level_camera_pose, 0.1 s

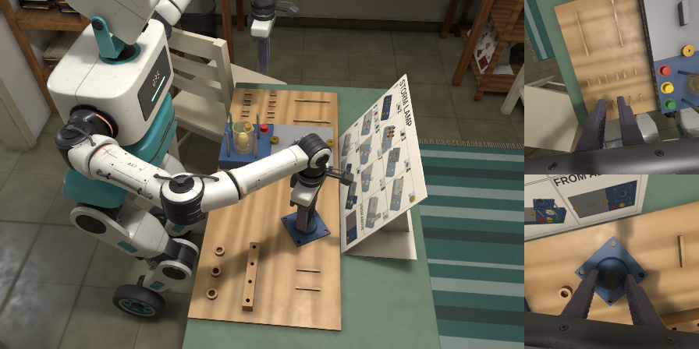R 98 999 685, -1 100 0, -45 -1 -89, 46. L -7 860 1159, 0 100 0, -19 0 -98, 20. Base. Camera 1049, -1 77 64, 100 2 0
R525750421499600500455499411046 L498715540500600500481500402020 B500500500

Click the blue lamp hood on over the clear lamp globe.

R525750421499600500455499411017 L498715540501600500481500402020
